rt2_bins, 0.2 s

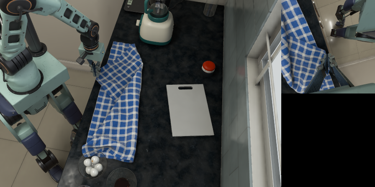R 157 273 42, 0 1 -100, -87 -49 -1, 2. Camera 818 -171 1029, -36 42 -83, 73 68 3

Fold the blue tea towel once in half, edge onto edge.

0 122 137 140 131 122 122 255
